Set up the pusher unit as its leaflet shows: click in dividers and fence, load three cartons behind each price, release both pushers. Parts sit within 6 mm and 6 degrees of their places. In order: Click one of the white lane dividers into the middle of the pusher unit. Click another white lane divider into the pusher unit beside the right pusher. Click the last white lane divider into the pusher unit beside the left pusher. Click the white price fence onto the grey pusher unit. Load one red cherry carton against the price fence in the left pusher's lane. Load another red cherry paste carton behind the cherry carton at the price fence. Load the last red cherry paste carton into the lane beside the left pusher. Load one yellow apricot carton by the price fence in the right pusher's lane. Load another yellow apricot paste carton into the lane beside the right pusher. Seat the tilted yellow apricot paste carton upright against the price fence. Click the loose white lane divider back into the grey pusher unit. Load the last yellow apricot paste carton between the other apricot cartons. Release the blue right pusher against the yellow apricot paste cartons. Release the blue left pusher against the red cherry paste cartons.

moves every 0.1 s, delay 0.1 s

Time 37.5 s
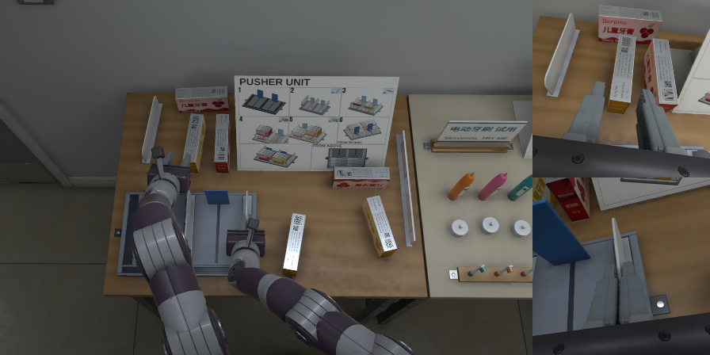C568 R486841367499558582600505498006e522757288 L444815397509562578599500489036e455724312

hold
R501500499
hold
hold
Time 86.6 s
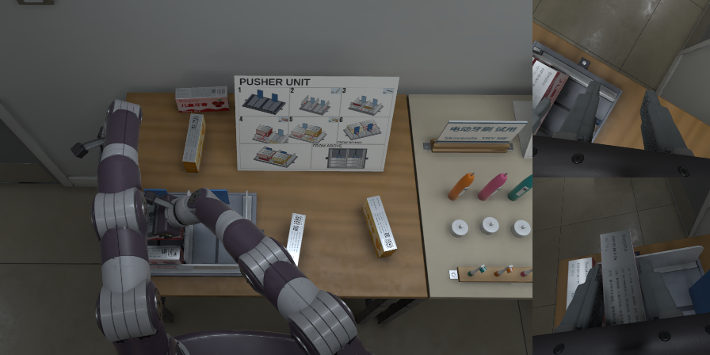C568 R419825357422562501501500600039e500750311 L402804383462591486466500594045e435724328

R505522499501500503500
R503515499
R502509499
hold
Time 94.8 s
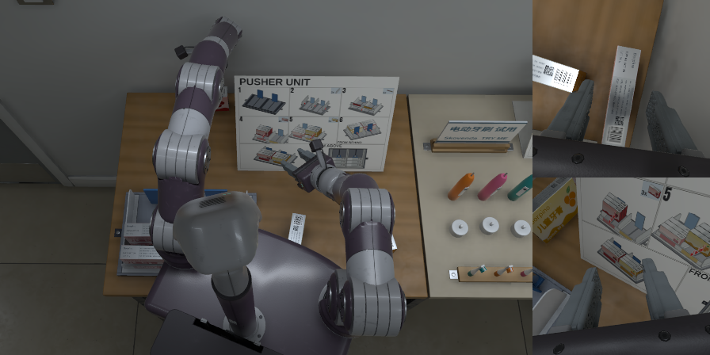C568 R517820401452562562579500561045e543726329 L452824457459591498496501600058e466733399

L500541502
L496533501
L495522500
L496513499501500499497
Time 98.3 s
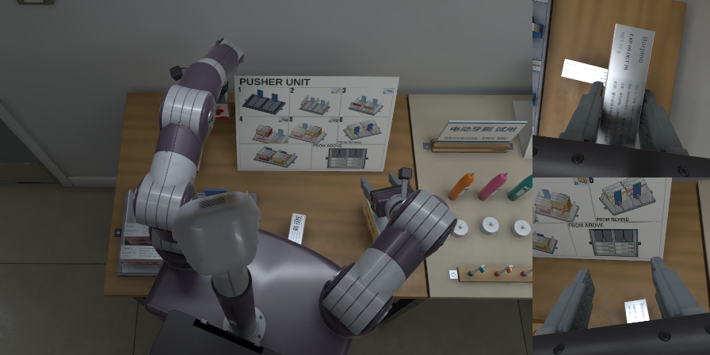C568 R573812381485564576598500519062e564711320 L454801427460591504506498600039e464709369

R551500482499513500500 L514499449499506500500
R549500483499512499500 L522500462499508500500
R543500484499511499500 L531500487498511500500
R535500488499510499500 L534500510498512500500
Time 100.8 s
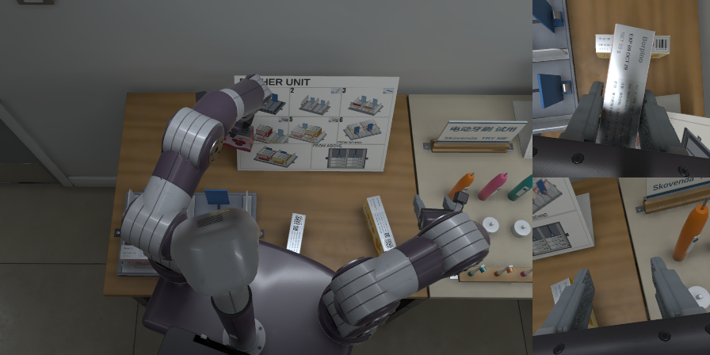C568 R601812366503566575600500496062e574712309 L468802407461592511527500596039e467705354

B444486549
B443485550
B445485549
B450486544
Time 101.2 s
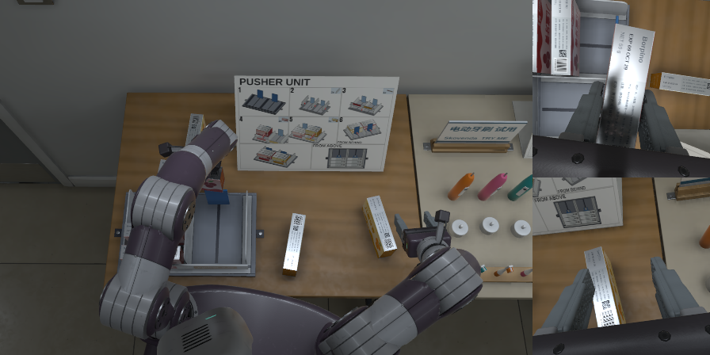C568 R587812355492565575599500511062e570712297 L449801376460592505512500599039e458705326

B457489537
B468492528
B480495517
hold
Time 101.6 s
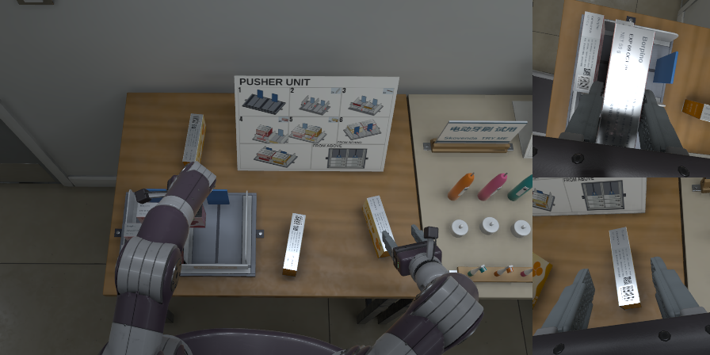C568 R580812346484565574598500521062e568712286 L440801353460591501502499600039e453705302

hold
R499500503
hold
hold
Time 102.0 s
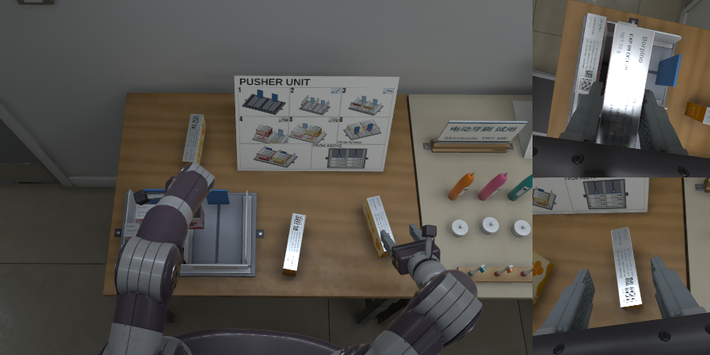C568 R580812348484566574598500522062e568712285 L440802354460591500501500600039e453706300

hold
hold
hold
L501507501
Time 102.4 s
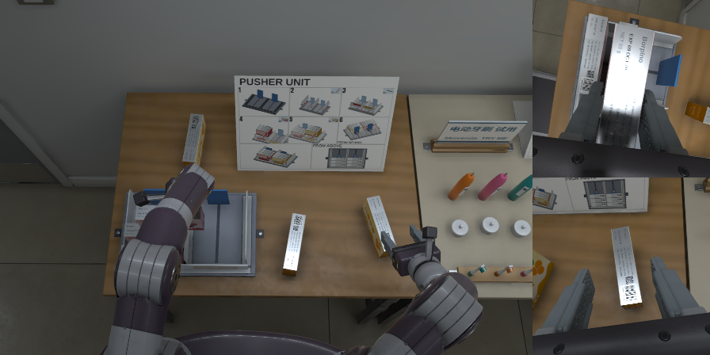C568 R580812347484565574598500522062e568712285 L440801353460591501501500600039e453705300

Re499500500 L502516501e504504513
L501524500
L500529500500501500500
L500525499
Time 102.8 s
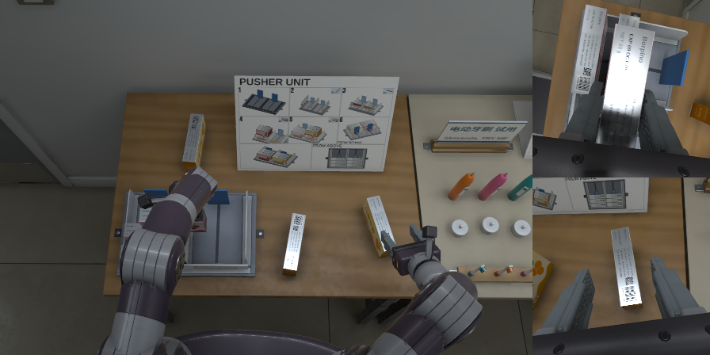C568 R580812347483565574598500522062e568712285 L441810353459591500501501600039e454708304

L500517499
L499509498
hold
hold
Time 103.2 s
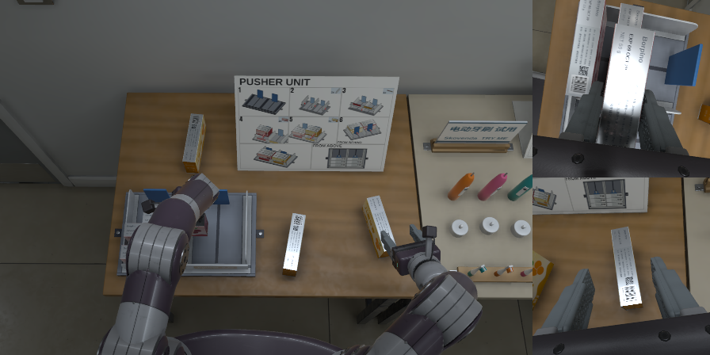C568 R580812347484566574598500522062e568712285 L441816353459591500502500600039e455712308

hold
L487501510
L475502521500500499500
L470503525501500498500
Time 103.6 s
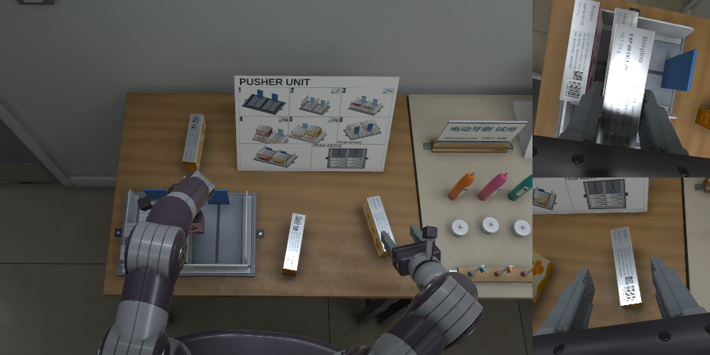C568 R580812347483565574598500522062e568712285 L437817357460592500502501600039e454713309

L470503525
L475502520
L482502514501500500500
L490509507501500498500
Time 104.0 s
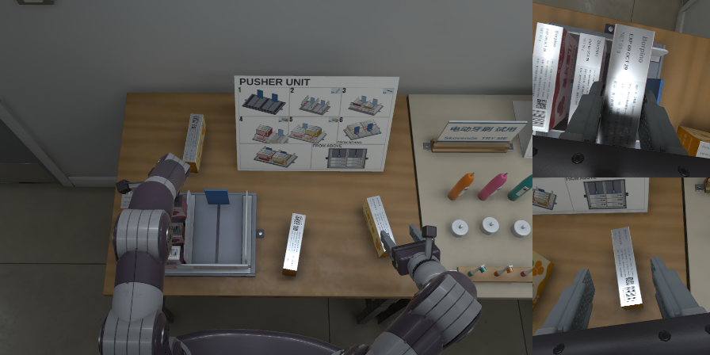C568 R579812347484566574598500522062e568712285 L426819367462592501501500600039e448717316

L496517501500501497500
L498517499500501497500
L498513499
L497510499
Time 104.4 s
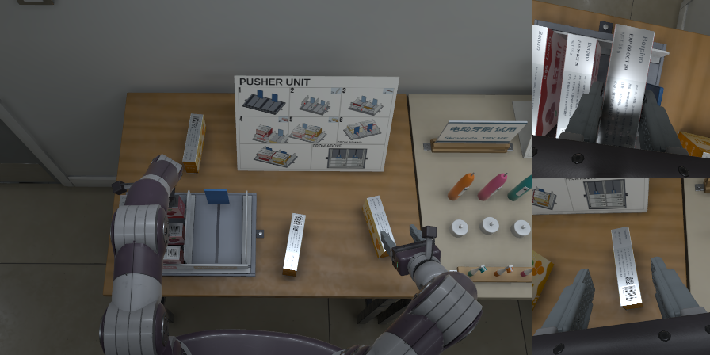C568 R580812347484566574598500522062e568712285 L424825368465594501502500600039e445720320

L497508499
L500514499500500503500
L502523499500500505500
L503525500501500504500
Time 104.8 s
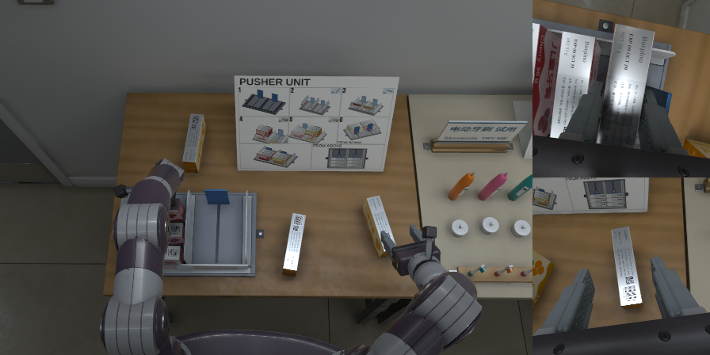C568 R579812347484565574598500522062e568712285 L423832368463593500502500600039e445725322

L502523500501500502500
L501516499
L501508498
hold
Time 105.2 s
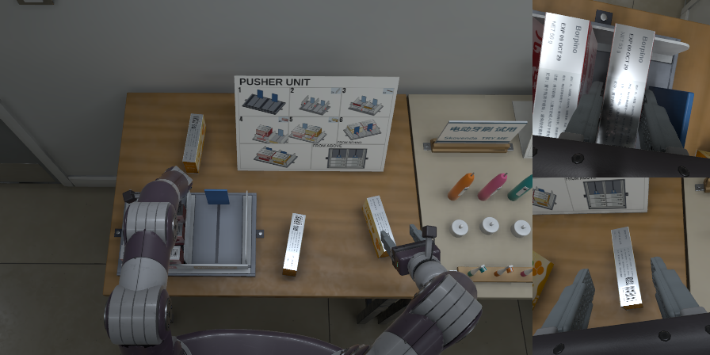C568 R580812347484566574598500522062e568712285 L424840368460592501502500600039e447733325

L500503499500500500500
hold
hold
L500503499500500500510
L500503499500500501506
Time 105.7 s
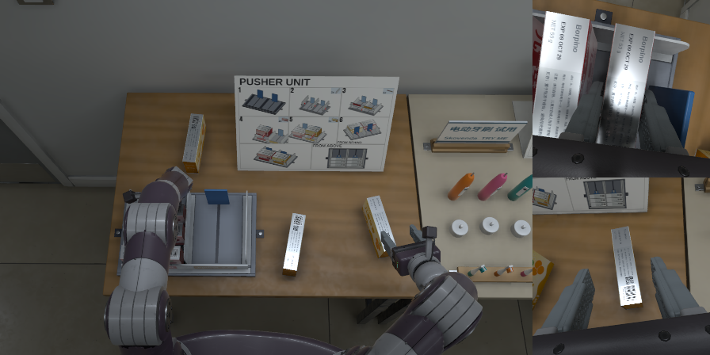C568 R580812347483565574598500522062e568712285 L424840368460592501502500600039e447733325

hold
L499499499
hold
hold
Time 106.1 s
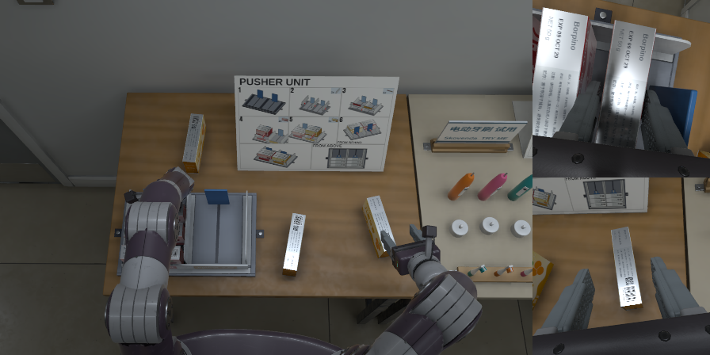C568 R580812347484566574598500522062e568712285 L424841368459591501502500600045e447734326

hold
hold
R498510508500500500496 L500490499
R496521516 L499479499
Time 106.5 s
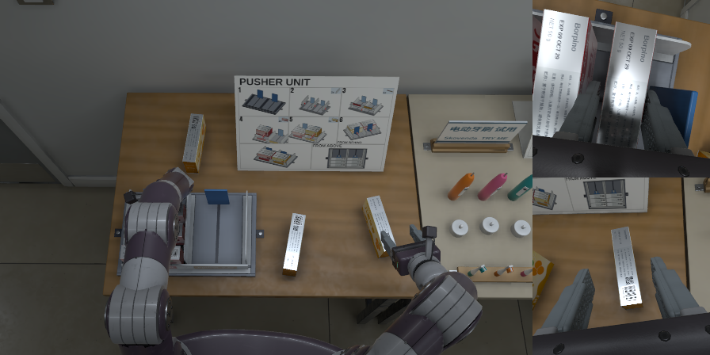C568 R580812347484566574598500522062e568712285 L424841368459591501502500600045e447733326

R495527522 L497468500500501501500
R494532525 L492462500500503502500
R494534525500500499500 L481464501500507506500
R494533523 L471470503500511510500
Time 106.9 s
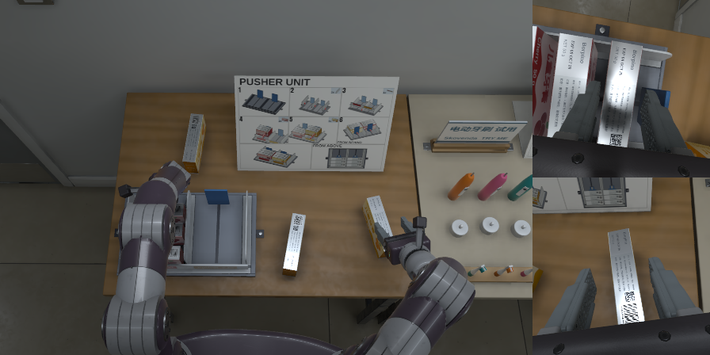C568 R577824357483566574598501522058e570723294 L422829368458591503505499600045e447724321

R495530518500500499497 L467482505501513512500
R496526513 L465492505502514513500
R498519508 L465496505503514513500
R499511503 L466497505504514512500
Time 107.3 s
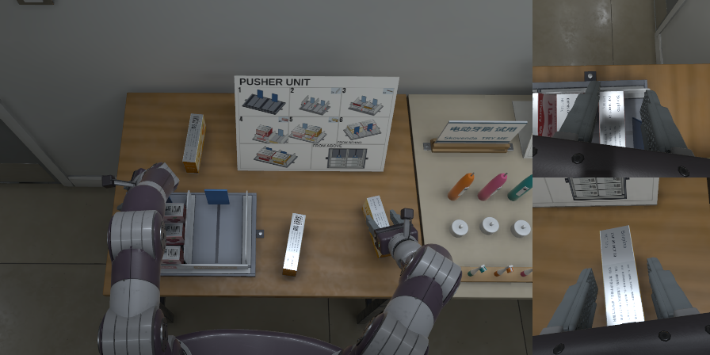C568 R575838366483566573597500523055e571736303 L409820371445583513524500597045e443721317

R499504500 L466497505505514512500
L467496505505514512500
R500499500 L470496505505513511500
L474497504505511509500
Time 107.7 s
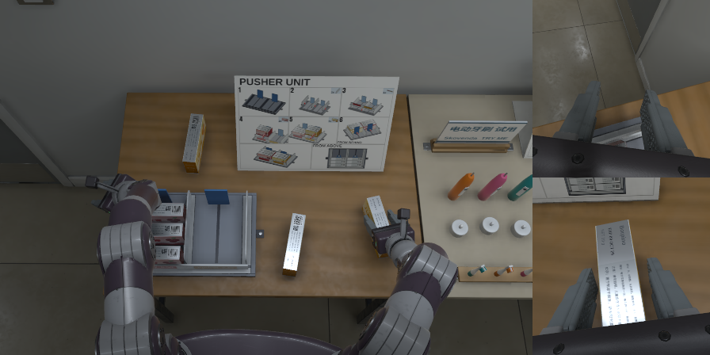C568 R575841367483566573597500523055e571739304 L394819374437571531544500590045e438725312

L481498503504508507500
L488498502503506505500
L494499500
L498499499501501501500
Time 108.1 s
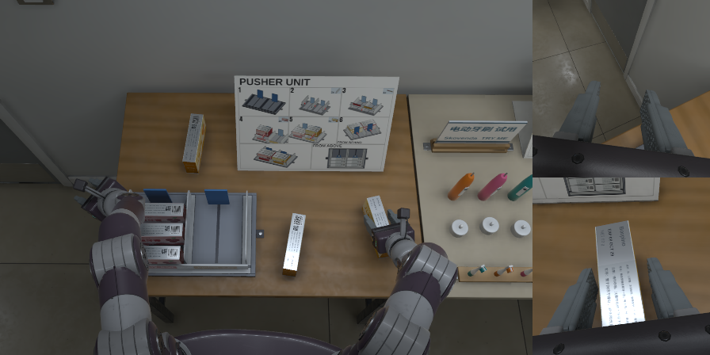C568 R575842368483566573597500523055e571739304 L385819375435562543555500583045e435729308

hold
hold
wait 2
R500499498
R501499498
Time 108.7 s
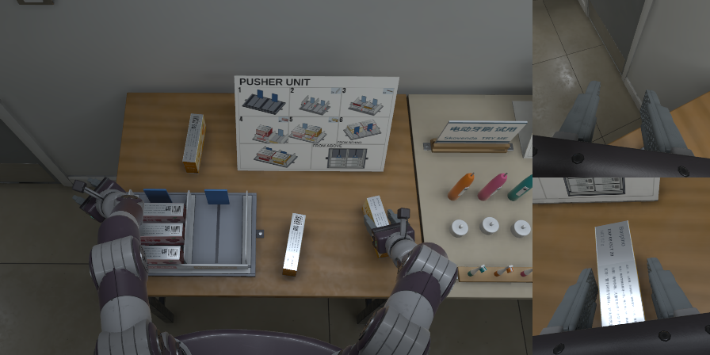C568 R575842368483566573597500523055e571739304 L385819375435561544556500583045e435730307

hold
hold
hold
R500499499500500500496 L500499499500500500517
hold
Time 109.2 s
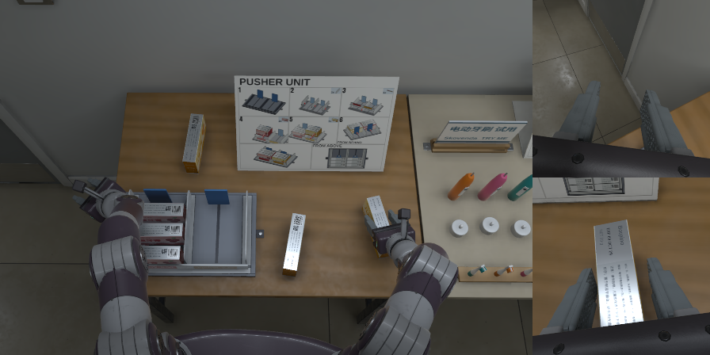C568 R575842367483566573597500522055e571739304 L385819375435561544556500583045e435730307

hold
R500499499500500500496
hold
R499499499500500500496
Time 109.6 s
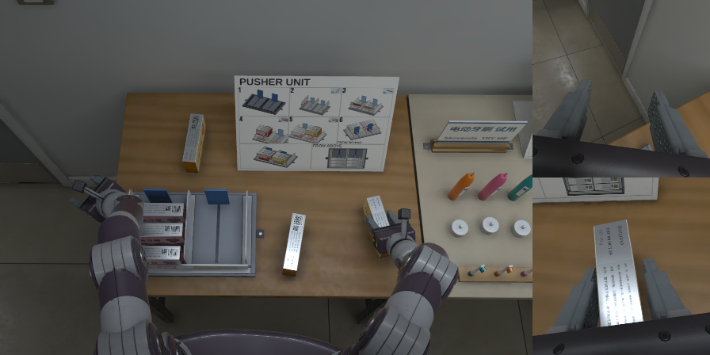C568 R575841367483566573597500522047e571739304 L385819375435561544556500583062e435730307

hold
R500499500501500500496
hold
R500500499500500500496
